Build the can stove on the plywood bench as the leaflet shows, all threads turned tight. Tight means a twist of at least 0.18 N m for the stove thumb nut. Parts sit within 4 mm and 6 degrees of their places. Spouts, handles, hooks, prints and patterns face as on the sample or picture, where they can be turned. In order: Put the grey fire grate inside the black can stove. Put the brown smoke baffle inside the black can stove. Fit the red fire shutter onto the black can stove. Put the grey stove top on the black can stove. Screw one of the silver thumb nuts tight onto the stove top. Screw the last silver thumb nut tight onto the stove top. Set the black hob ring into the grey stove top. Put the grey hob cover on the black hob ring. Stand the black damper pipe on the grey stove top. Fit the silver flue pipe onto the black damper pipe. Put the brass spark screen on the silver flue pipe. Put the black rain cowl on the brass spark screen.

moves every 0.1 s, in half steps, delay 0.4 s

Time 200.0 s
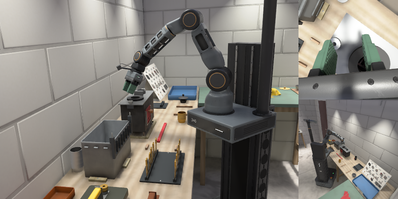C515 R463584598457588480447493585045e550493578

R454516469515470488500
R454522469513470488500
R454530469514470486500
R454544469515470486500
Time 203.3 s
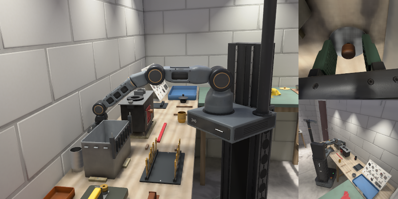C515 R430648576499600500403499524045e504556569

R500500500
hold
hold
hold
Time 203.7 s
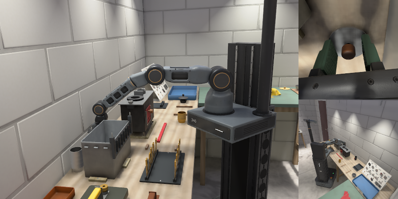C515 R430648576499600500403499523039e504556569

hold
R500484500
R500466500
R500442500
R504424501
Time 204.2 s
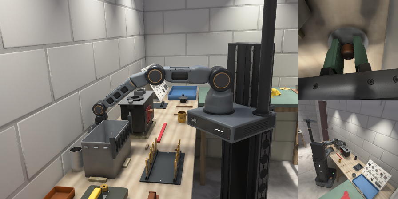C515 R430648576499600500403499523020e504556569

R503406503500502500500
R506398506501504498500
R510398508501506498500
R514398509500506500500
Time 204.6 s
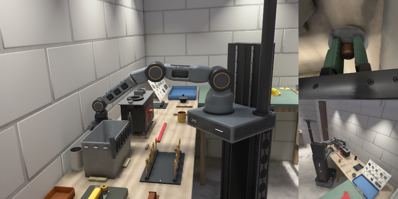C515 R430641576499600500403499523020e505551569

R519400513500508500500
R523402519500512500500
R529406525498516499500
R535410532499520497500
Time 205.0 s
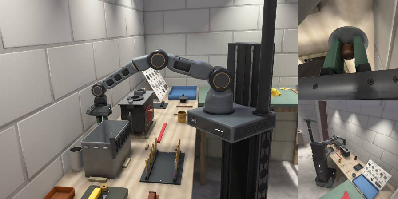C515 R431620577499600501403499526020e509536570

R545422541501526498500
R555434549500532500500
R563456556500536500500
R567474562500538500500
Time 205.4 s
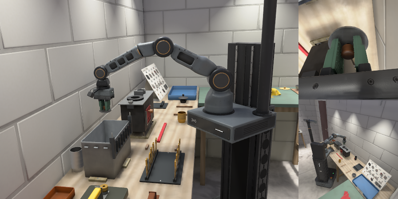C515 R436599581499600500406499534020e516521571

R569490563501538498500
R570498561501538498500
R568502560500538500500
R566506559500538500500
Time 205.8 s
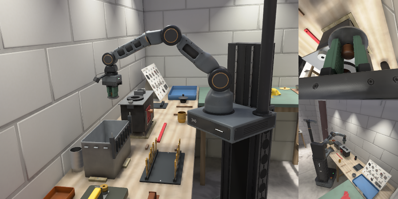C515 R448585591499600500416499554020e527509575

R560510553501532498500
R549514543501526498500
R532516528500518500500
R518516515500510500500
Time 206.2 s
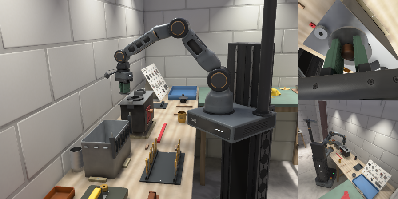C515 R462584604499600500435499576020e537501579

R506510506
hold
hold
hold
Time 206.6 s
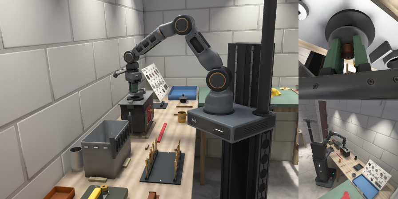C515 R473587614499600500452500587020e542498582

R501506498
R500514500
R500520500
R500522500
R500518500
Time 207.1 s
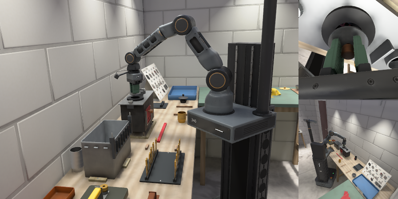C515 R474589615499600500453500588020e542499583

R500514500
hold
hold
R500502500500500500516
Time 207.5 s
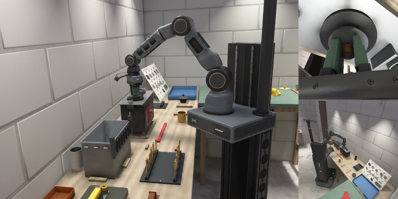C515 R474592615500600500453500588020e540500583

hold
hold
hold
hold
hold
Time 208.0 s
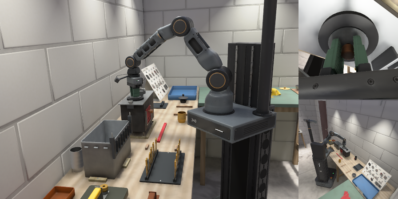C515 R474594615499600500453499588020e540500583

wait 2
R500488500
R500474500
R499460510499504502500
R498452523501508504540
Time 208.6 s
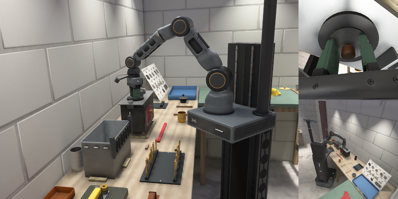C515 R474594615499600500453500588036e540500584

R495456545500516511540
R494464564501522515540
R493478580502526518540
R491486586502530520500
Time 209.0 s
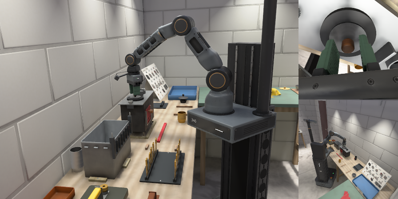C515 R474589615499600500454499589036e542499583

R490494588501530522500
R490498588501530522500
R492502588503530520500
R492504588503530520500
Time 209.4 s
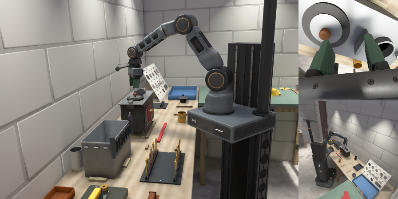C515 R473582628489599502468495595057e545498586

R492508588503530522500
R492510588503530522500
R490512588501530522500
R490514588501530522500
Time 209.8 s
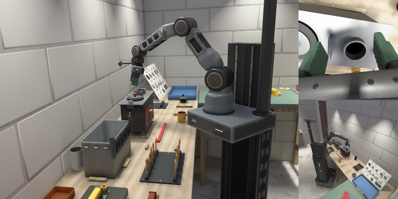C515 R471581647475597507491491599079e545501594

R490520588503530522500
R490526588503530520500
R490536590502530520500
R490546588502528520500
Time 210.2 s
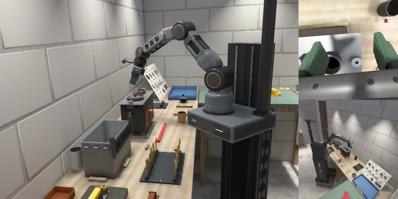C515 R469583666462591515515490598079e544506602

R493558580502526520500
R492568571502524518500
R491578556504520514500
R492582542503514510500
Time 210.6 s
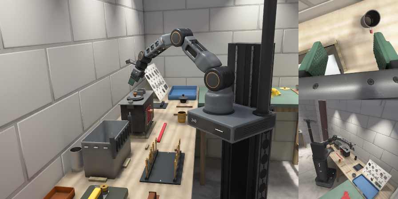C515 R467588685453585525538493592079e541516612

R495578526502508507500
R497568514501504504500
R498548506
R498530499
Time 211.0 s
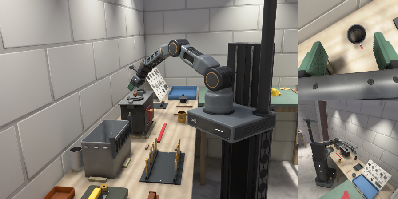C515 R466602701448578535554498584079e538530621

R498514499
hold
hold
hold
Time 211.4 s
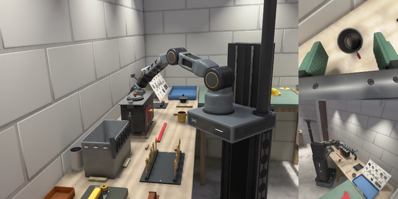C515 R466617705447576537557500582079e537541625

R497510501500502500500
R494524504
R489540507500502500500
R487548508
R487546508
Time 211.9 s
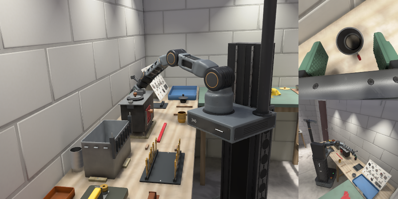C515 R465618705447576537557500582079e536543625

R491538507
R494528506
R494522504
R497512501
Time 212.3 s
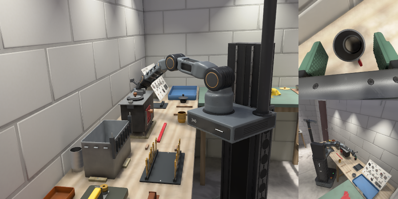C515 R463626706448576538558500581079e535551626

R500504500
hold
R500500500502500501464
R500500500
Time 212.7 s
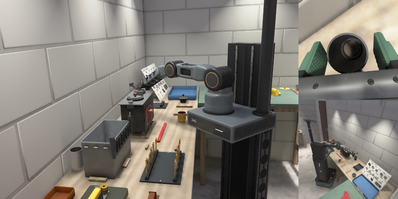C515 R462633708448576538558500581079e534560627

hold
hold
hold
hold
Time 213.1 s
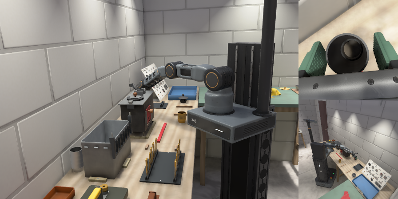C515 R462633708448576538558499581079e534560627

hold
hold
hold
hold
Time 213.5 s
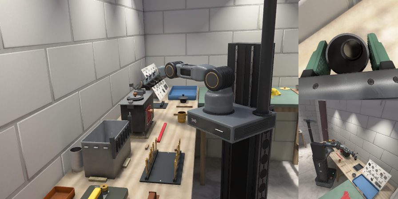C515 R462633708447576539558499581056e534560626

R500488500
R500472500
R500446500
R501426496
R502408494
R504402489499500497500
